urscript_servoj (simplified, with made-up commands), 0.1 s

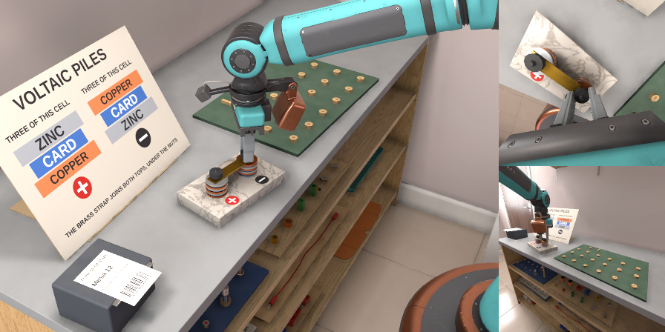R joints -36 5 105 0 70 158, 565 371 78, 0 0 -100, 85 -52 0, 26. Camera -182 1039 775, 60 -54 -59, -67 -75 1
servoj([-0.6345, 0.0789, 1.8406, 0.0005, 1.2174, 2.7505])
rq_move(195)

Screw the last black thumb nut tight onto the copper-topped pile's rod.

servoj([-0.6343, 0.0800, 1.8401, 0.0000, 1.2181, 2.7585])
rq_move(161)
